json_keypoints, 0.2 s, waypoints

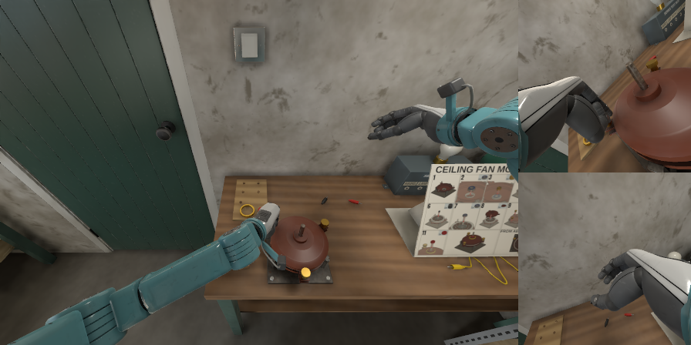R 553 -284 380, 44 63 -64, 82 -58 0, 34, tips 15 22 124, 24 72 126, 7 71 125. L 471 -47 102, 28 -20 -94, -89 32 -33, 0, tips 21 -44 80, 17 -51 126, 6 -44 74. Base. Head 0 43. Camera 137 -1 631, 73 0 -68, 0 -100 0
{"right": {"points": [500.3, -359.9, 456.9, 530.8, -268.8, 380.1, 575.3, -300.1, 379.9], "thumb": [14.8, 22.1, 124.5], "index": [24.1, 71.5, 125.8], "middle": [6.6, 71.2, 125.1]}, "left": {"points": [437.4, -22.9, 214.2, 461.8, -44.1, 98.2, 479.6, -50.4, 104.9], "thumb": [21.1, -43.8, 80.3], "index": [17.1, -50.9, 125.5], "middle": [5.9, -43.8, 74.3]}, "base": [0.0, 0.0, 0.000], "head": [-0.002, 0.750]}

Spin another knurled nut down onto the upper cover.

{"right": {"points": [499.7, -359.1, 457.0, 529.4, -268.2, 379.5, 574.5, -299.4, 379.5], "thumb": [15.0, 22.1, 124.5], "index": [24.1, 71.9, 125.9], "middle": [6.5, 70.5, 125.3]}, "left": {"points": [450.0, 5.7, 213.7, 474.3, -14.3, 97.5, 492.1, -20.6, 104.0], "thumb": [21.6, -44.3, 80.5], "index": [18.1, -43.1, 123.2], "middle": [5.9, -43.5, 74.3]}, "base": [-0.2, 0.3, 0.001], "head": [-0.003, 0.748]}
